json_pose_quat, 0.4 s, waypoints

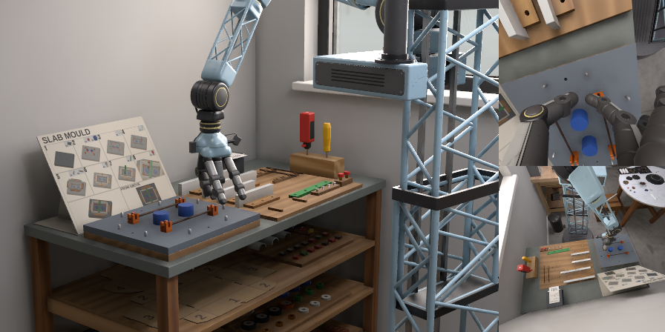R 531 284 959, 2 -1 -100, -99 13 -3, 11, tips 0 -18 175, 30 124 157, 0 16 178, -30 119 162. Base. Camera -1215 1608 1543, 74 -63 -23, -64 -76 -1
{"arm": {"position": [0.531, 0.284, 0.959], "rotation": [0.006, -0.658, 0.753, -0.012], "gripper": 0.011, "thumb": [0.000, -0.018, 0.175], "index": [0.030, 0.124, 0.157], "middle": [0.000, 0.016, 0.178], "ring": [-0.030, 0.119, 0.162]}, "base": [0.000, 0.000, 0.000]}

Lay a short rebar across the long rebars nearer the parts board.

{"arm": {"position": [0.594, 0.149, 0.959], "rotation": [0.006, -0.521, 0.853, -0.018], "gripper": 0.012, "thumb": [0.000, -0.019, 0.176], "index": [0.030, 0.125, 0.157], "middle": [0.000, 0.017, 0.178], "ring": [-0.030, 0.124, 0.156]}}
